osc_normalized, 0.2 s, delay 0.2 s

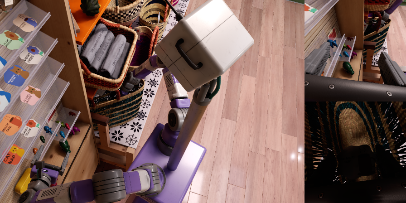R 502 -261 212, 36 44 -82, 73 -68 -5, 76. L 398 292 614, 39 -86 -33, -92 -33 -23, 94. Camera -72 504 1663, 21 -51 -83, -86 -49 9

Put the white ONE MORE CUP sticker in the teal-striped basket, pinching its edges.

[0.007, 0.028, -0.120, -0.028, 0.027, 0.046, -0.53, 0.000, 0.000, 0.000, 0.000, 0.000, 0.000, -1.00]
